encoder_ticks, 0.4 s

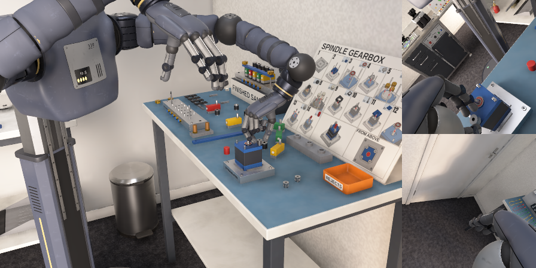R joints 99 43 -67 103 -109 97 -126, 560 -183 383, 0 0 -100, 100 0 0, 96, tips 15 -12 123, 21 106 124, 4 106 125, -13 107 122, -28 104 102. L joints 89 32 -103 64 129 -94 -119, 532 198 113, 0 -2 -100, 84 55 -1, 17, tips 15 -30 124, 24 -63 125, 6 -63 125, -10 -41 66, -22 -39 60. Torso joints 746. Base. Camera 939 -806 575, -47 80 -38, 87 49 -5
3175,2538,1290,3217,809,3157,617,96,15,-12,123,21,106,124,4,106,125,-13,107,122,-28,104,102,3056,2416,875,2774,3515,976,697,17,15,-30,124,24,-63,125,6,-63,125,-10,-41,66,-22,-39,60,746,0,0,2048

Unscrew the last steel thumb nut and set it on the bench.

3174,2538,1289,3218,808,3156,619,96,15,-12,123,21,106,124,4,106,125,-13,107,122,-28,104,102,3057,2337,857,2724,3429,859,474,17,15,-30,125,24,-62,126,6,-62,125,-10,-41,66,-22,-39,60,747,0,0,2048
